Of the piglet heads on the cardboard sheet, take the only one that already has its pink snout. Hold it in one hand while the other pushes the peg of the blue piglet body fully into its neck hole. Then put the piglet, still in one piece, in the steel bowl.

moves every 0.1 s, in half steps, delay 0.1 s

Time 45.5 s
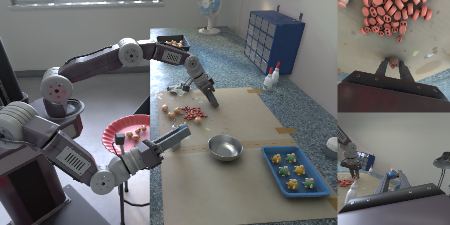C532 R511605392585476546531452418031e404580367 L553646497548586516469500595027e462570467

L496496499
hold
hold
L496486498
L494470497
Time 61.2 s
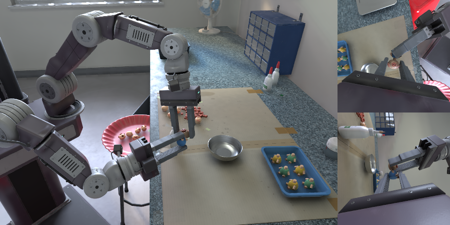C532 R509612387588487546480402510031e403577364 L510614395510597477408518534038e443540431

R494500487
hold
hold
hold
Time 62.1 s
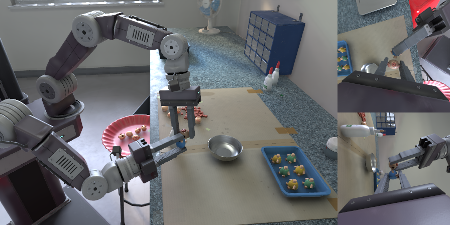C532 R509612387588488546481402511031e403576364 L510614395510597477408518534038e443540431

R501496508
R501496506
R499498506
R498498504
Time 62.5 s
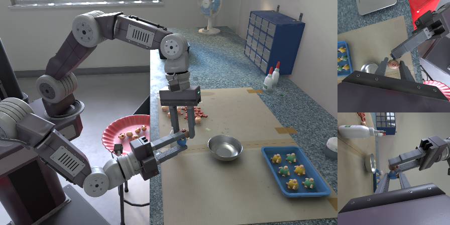C532 R510612389588488546481403511031e403576365 L510614395510597477408518534038e443540431

hold
hold
R499496504
R499496508
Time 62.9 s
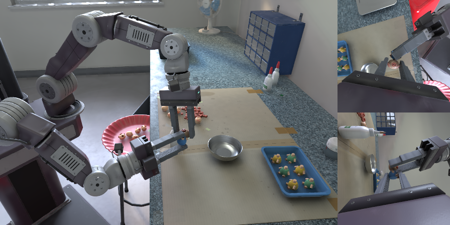C532 R510612389588488546481403511031e404576366 L510614395510597477408518534038e443540431

R501496508
R501496510
R500494512
R500494514
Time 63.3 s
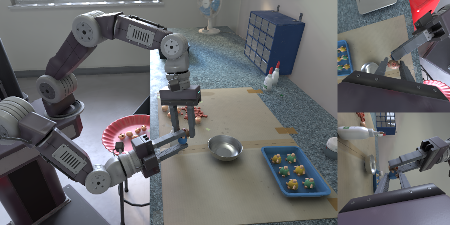C532 R510612390588488545481402511031e404576366 L511614396511597478408518535038e443540431

R500492514
R502492516
R502492518
hold
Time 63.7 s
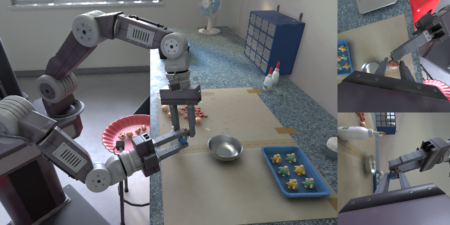C532 R511612391589489545482402512031e404576367 L511614396511597478408518534038e443540431

R500490516500496498500
hold
hold
R499492510
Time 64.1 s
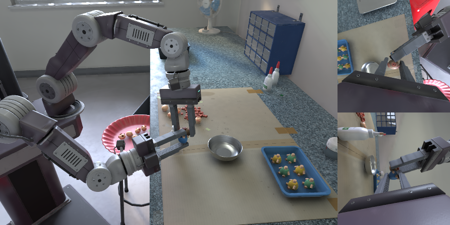C532 R511612392589489545482402512030e404576367 L511613397511597478408518534038e443540431

R497494506
R496496503
R496496501
R496496499
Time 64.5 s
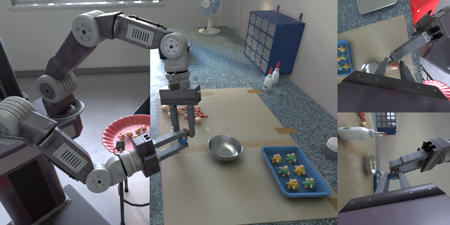C532 R511612391588489545482402512030e404576367 L511614396511597478408518534038e443540431

R498498500
R498498500
R496498499
hold
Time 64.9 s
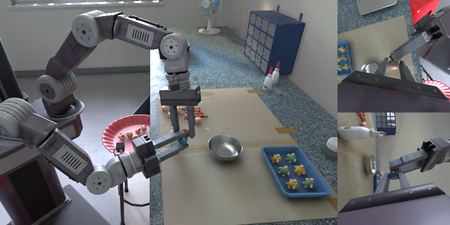C532 R511612391588488546481402511030e404577366 L511614395511597477408518534038e443540431

hold
hold
R498496500
R496498498
R496498498
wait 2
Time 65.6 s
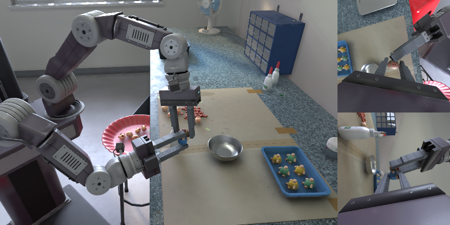C532 R511612390588488546481402511030e404577366 L510614395511597477408518534038e443540431

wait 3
R496496499500500500516
hold
hold
R498498500
